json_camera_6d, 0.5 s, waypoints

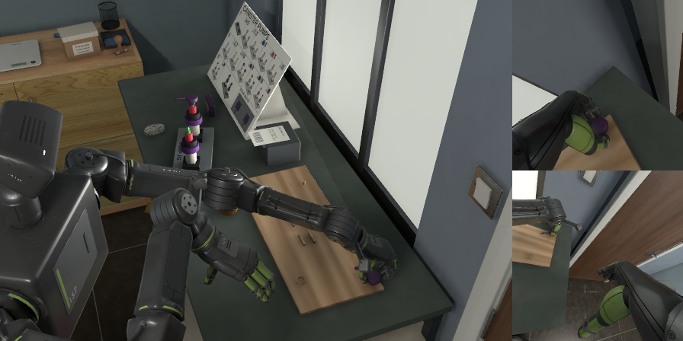R -35 217 1132, 0 76 65, 99 10 -11, 96, tips 15 -12 123, 21 106 124, 4 106 125, -13 107 122, -28 104 102. L 293 262 1452, 0 75 66, -97 17 -20, 37, tips 15 -20 124, 21 -72 125, 4 -73 125, -13 -73 122, -28 -75 109. Base. Camera 1183, 0 -76 -65
{"right": {"position": [-0.035, 0.217, 1.132], "rotation": [0.146, -0.644, 0.751, 0.989, 0.097, -0.110], "gripper": 0.096, "thumb": [0.015, -0.012, 0.123], "index": [0.021, 0.106, 0.124], "middle": [0.004, 0.106, 0.125], "ring": [-0.013, 0.107, 0.122], "little": [-0.028, 0.104, 0.102]}, "left": {"position": [0.293, 0.262, 1.452], "rotation": [0.261, 0.637, -0.725, -0.965, 0.171, -0.198], "gripper": 0.037, "thumb": [0.015, -0.020, 0.124], "index": [0.021, -0.072, 0.125], "middle": [0.004, -0.073, 0.125], "ring": [-0.013, -0.073, 0.122], "little": [-0.028, -0.075, 0.109]}, "base": [0.000, 0.000, 0.000]}

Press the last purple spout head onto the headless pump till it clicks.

{"right": {"position": [-0.035, 0.217, 1.132], "rotation": [0.146, -0.645, 0.750, 0.989, 0.097, -0.110], "gripper": 0.096, "thumb": [0.015, -0.012, 0.123], "index": [0.021, 0.106, 0.124], "middle": [0.004, 0.106, 0.125], "ring": [-0.013, 0.107, 0.122], "little": [-0.028, 0.104, 0.102]}, "left": {"position": [0.293, 0.262, 1.452], "rotation": [0.262, 0.637, -0.725, -0.965, 0.171, -0.198], "gripper": 0.030, "thumb": [0.015, -0.022, 0.124], "index": [0.021, -0.065, 0.125], "middle": [0.004, -0.068, 0.126], "ring": [-0.013, -0.063, 0.122], "little": [-0.028, -0.065, 0.109]}, "base": [0.000, 0.000, 0.000]}
